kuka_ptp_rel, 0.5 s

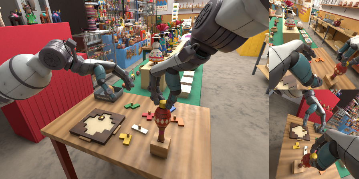R joints -18 129 27 113 -41 27 133, 653 -233 224, 1 0 -100, 43 90 0, 18, tips 22 38 153, 34 76 154, 9 77 154. L joints 67 34 -44 122 45 -65 73, 666 -60 220, -6 -70 -71, -100 8 0, 78, tips 22 -8 154, 34 -107 155, 9 -107 155. Torso joints 444. Base. Camera 275 -347 470, 77 45 -46, 48 -87 -4

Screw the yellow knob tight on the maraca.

R: PTP_REL {A1 -5.12, A2 -2.11, A3 6.76, A4 -3.36, A5 2.23, A6 8.72, A7 -11.08}
R: GRIP(20.9)
R: SET_thumb({thumb_x -1.1, thumb_y -17.7, thumb_z 4.8})
R: SET_index({index_x 1.3, index_y 8.1, index_z 2.2})
R: SET_middle({middle_x 0.3, middle_y 10.3, middle_z 3.4})
L: PTP_REL {A1 0.03, A2 -0.06, A3 -0.04, A4 -0.08, A5 -0.02, A6 -0.02, A7 -0.01}
L: GRIP(78.4)
